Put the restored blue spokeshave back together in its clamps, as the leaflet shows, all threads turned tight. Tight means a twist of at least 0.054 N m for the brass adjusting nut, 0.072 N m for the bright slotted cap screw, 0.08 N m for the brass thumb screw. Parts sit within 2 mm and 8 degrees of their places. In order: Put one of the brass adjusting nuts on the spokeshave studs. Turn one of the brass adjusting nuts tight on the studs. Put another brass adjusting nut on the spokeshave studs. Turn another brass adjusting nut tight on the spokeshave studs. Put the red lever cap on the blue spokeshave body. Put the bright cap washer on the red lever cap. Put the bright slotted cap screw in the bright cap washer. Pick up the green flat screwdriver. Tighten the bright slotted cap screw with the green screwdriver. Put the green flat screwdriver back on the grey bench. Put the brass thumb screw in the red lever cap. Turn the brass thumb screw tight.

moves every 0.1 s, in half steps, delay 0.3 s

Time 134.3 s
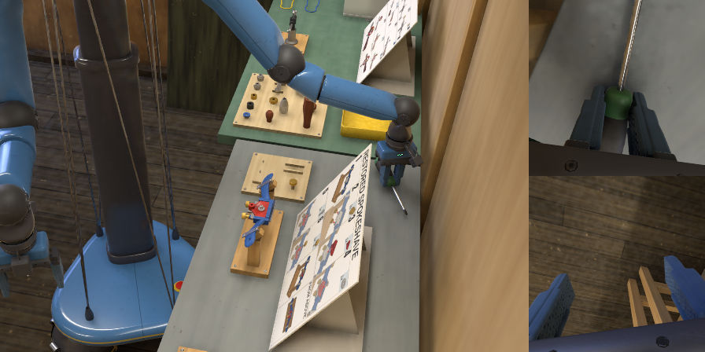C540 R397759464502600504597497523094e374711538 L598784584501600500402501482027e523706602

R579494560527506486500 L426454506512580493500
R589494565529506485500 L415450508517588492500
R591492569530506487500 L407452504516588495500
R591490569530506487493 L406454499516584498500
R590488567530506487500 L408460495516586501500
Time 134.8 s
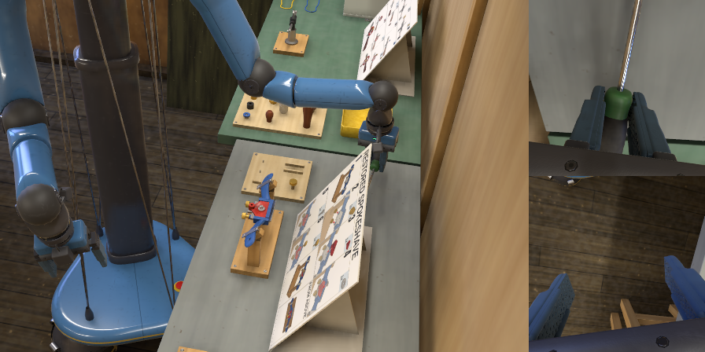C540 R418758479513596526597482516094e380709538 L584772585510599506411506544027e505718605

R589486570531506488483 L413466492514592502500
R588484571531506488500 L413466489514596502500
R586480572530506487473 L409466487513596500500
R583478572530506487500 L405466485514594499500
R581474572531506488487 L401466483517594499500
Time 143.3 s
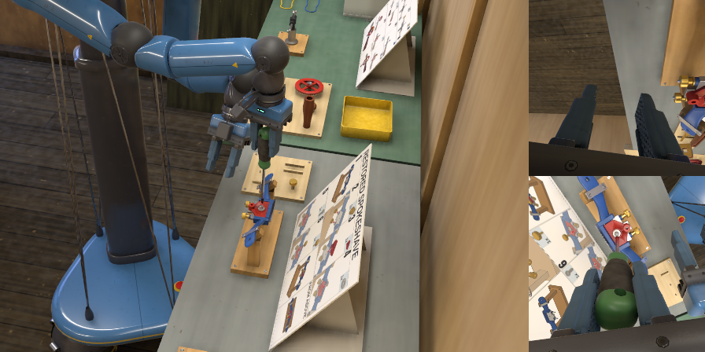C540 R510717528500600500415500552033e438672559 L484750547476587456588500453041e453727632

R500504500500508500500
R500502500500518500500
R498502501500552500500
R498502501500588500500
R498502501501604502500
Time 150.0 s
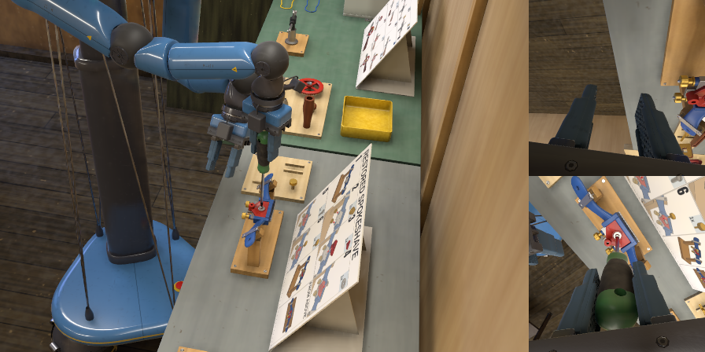C540 R510719528500600500575500433033e437672558 L484750547476587456588500453041e453727632

R497488500500468500500
R498488501498432501500
R500490503500400500500
R500494503500388500500
R498498501500386500500
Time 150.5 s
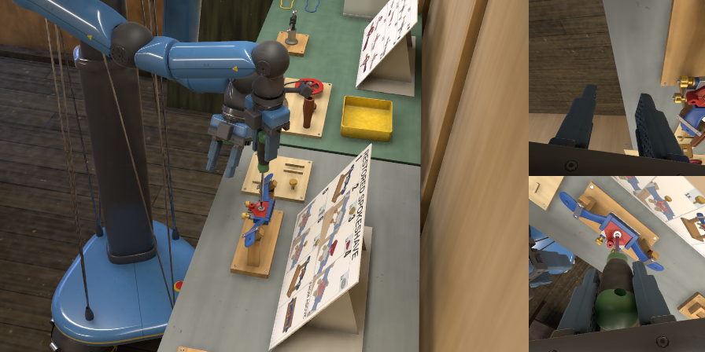C540 R510718528499600500564501423033e438672558 L485750547476587456588500453041e453727632

R497500500500384500500
R499498498500384500500
R497498500500384500500
R498500501500384500500
R500500500500386500500
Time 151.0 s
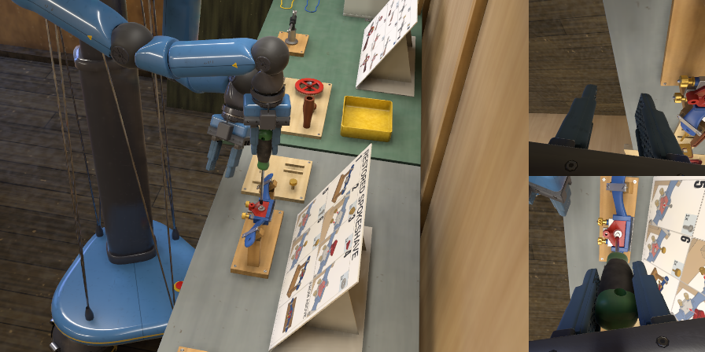C540 R510717528500600499598501517033e437673559 L485750547476587456588500453041e453727632

R499500498500384500500
R499500498500384500500
R500500500500384500500
R500500500500384500500
R499502498500392500500
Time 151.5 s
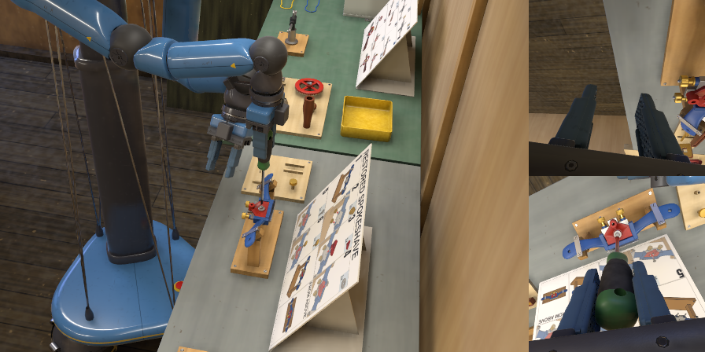C540 R510717528501600499527501596033e437674558 L484750547476587456588500453041e453727632

R500500500500434500500
hold
hold
R500500500500500500500
hold
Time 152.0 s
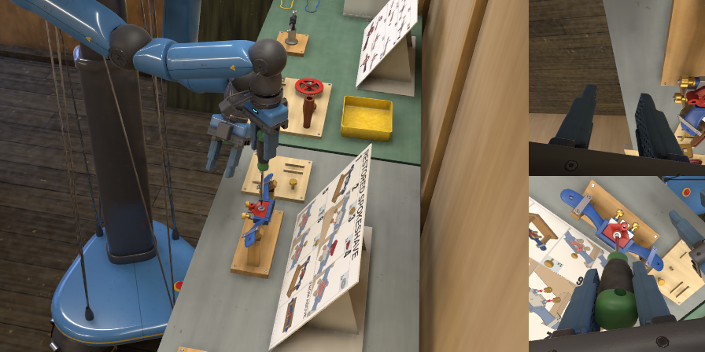C540 R510718528501600500437500578033e437673558 L484750547476587456588500453041e453727632

hold
R499502498499506498500
R499506498500510500500
R497508500
R500504500500504500500
R500504500499508498500
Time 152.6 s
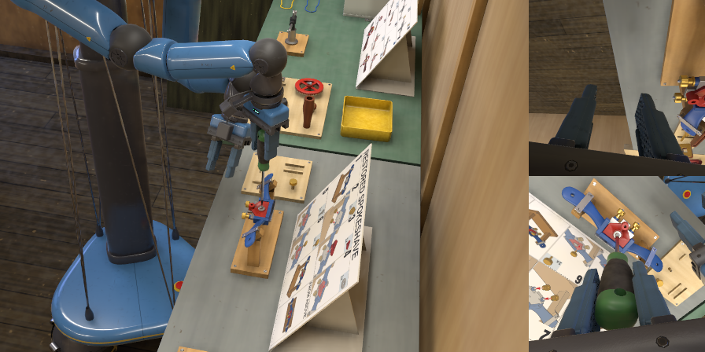C540 R510718527501600500437500578033e437674558 L484750547476587456588500453041e453727632

R500504500499518498500
R500504500500552500500
R500504500500588500500
R500504500498602501500
R500504500498606501500
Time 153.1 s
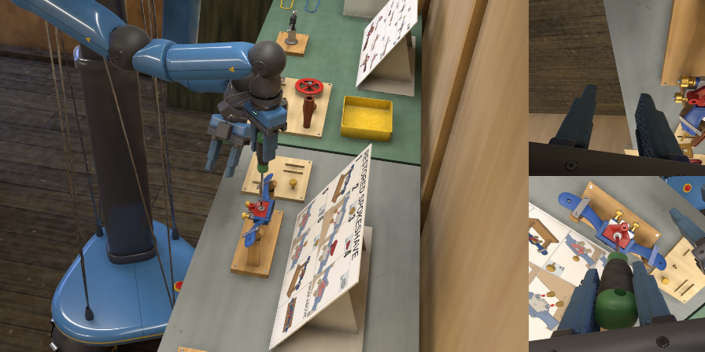C540 R509719527501600500446501584033e437674558 L484750547476587456588500453041e453727632

R500504500498606501500
R500504500498606501500
R502504499498608501500
R500504497498608501500
R499504498497606500500
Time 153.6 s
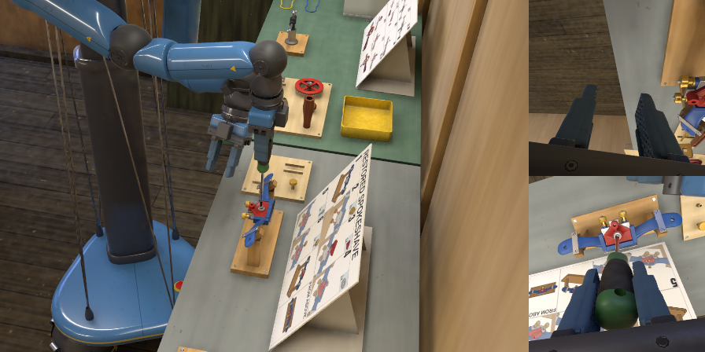C540 R510719528500600500535500594033e437674558 L484750547476587456588500453041e453727632

R499504498497606500500
R500504497498606501500
R500504497498606501500
R499504498498608501500
R499504498498608501500
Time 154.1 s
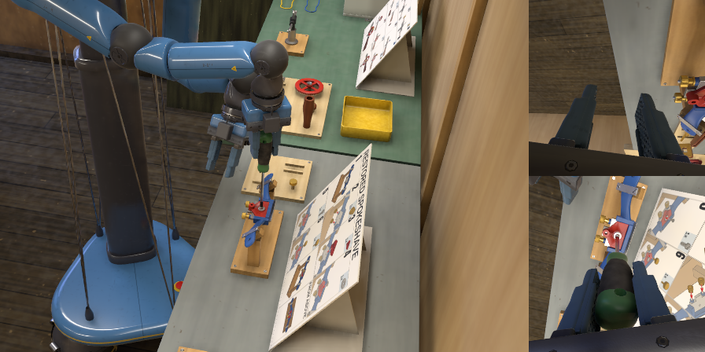C540 R510719528500600500598500519033e437673558 L484750547476587456588500453041e453727632

R499504498498606501500
R499504498498598501500
R499502498500562503500
R499500498500520503500
R497496500498490501500
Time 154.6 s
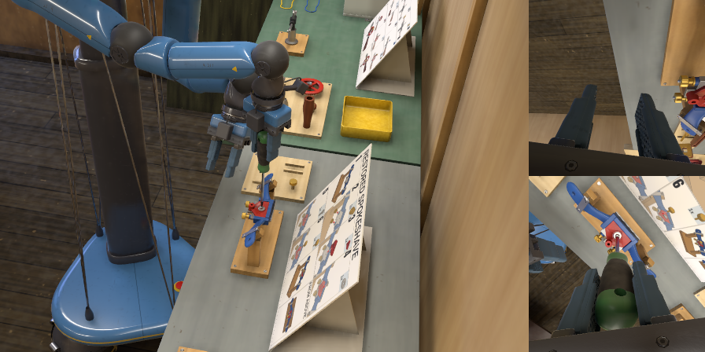C540 R510719528500600501567501426033e437672558 L484750547476587456588500453041e453727632

R497492500498468501500
R498490501500434500500
R500490503500400500500
R498494501500388500500
R500496500500386500500
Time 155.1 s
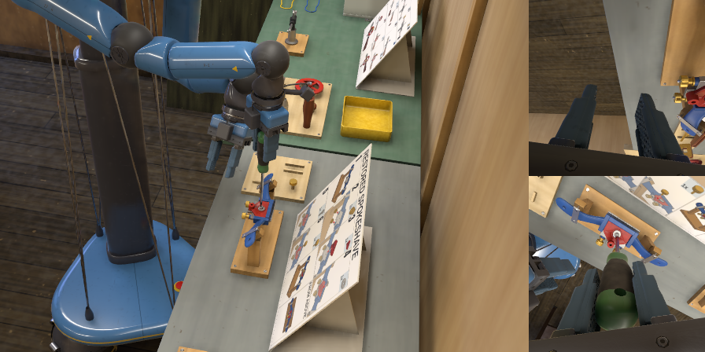C540 R510719528499600500555501417033e438672558 L484750547476587456588500453041e453727632

R500498500500384500500
R498500501500384500500
R497500500500384500500
R497498500500384500500
R497498500501384502500
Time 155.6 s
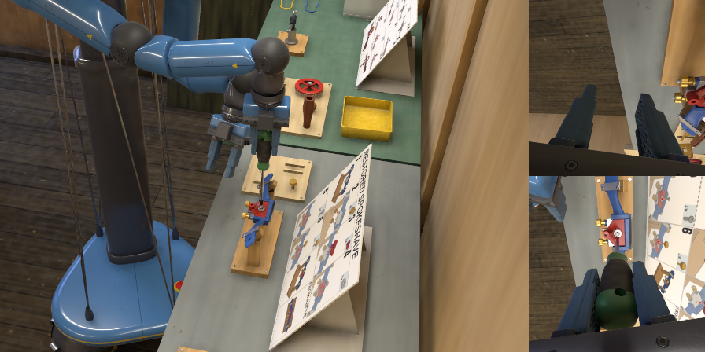C540 R510717528499600499600501506033e438672558 L484750547476587456588500453041e453727632

R500500500501384502500
R500500500500384500500
R499500498499384498500
R499502498500384500500
R500502500500394500500
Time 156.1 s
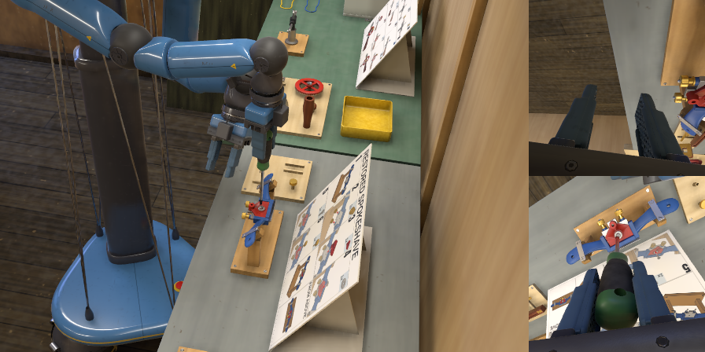C540 R510717528500600500538500593033e437673558 L484750547476587456588500453041e453727632

R500500500500434500500
R500500500500478500500
hold
hold
R500502500500498500500
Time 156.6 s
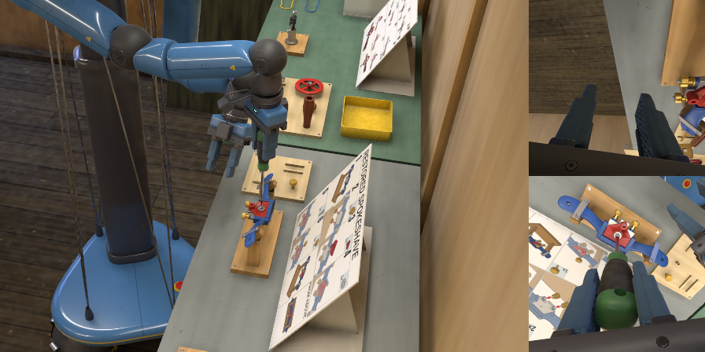C540 R510718527501600500446500584033e437673558 L484750547476587456588500453041e453727632

R501504502
R501506502
R501506502
R498504501500506500500
R498502501500518500500
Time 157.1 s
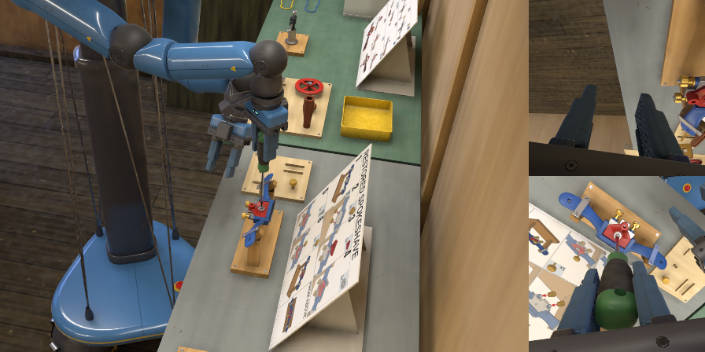C540 R510719527500600500444500583033e437673558 L484750547476587456588500453041e453727632

R498502501500552500500
R498502501500588500500
R500502500500602500500
R500502500500606500500
R501502502500606500500
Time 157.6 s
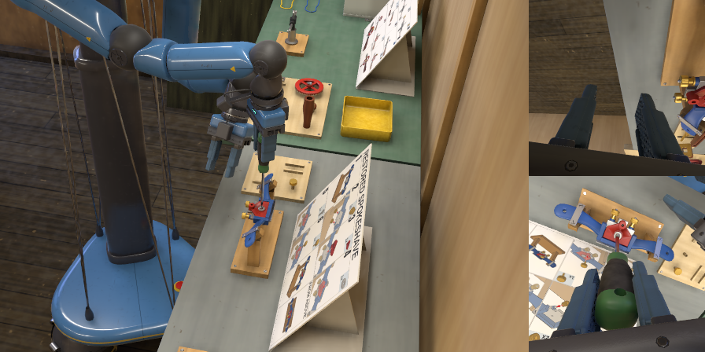C540 R510719528501600499471501596033e437674558 L484750547476587456588500453041e453727632

R501502502500606500500
R501502502500606500500
R500502500500606500500
R500502500500606500500
R500502500500604500500
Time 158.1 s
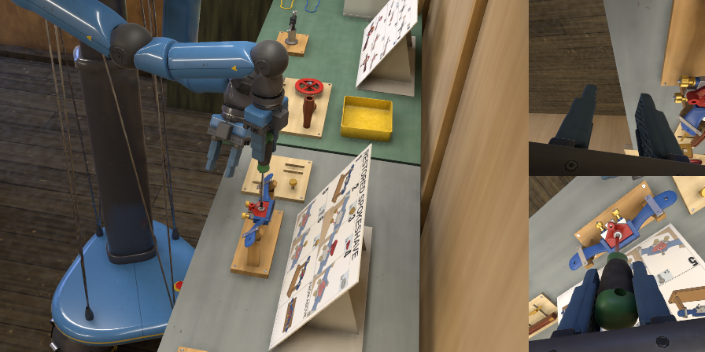C540 R510719528500600499566501575033e437673559 L484750547476587456588500453041e453727632

R502502499500604500500
R502502499500606500500
R502502499500606500500
R502502499499606498500
R500502500499606498500
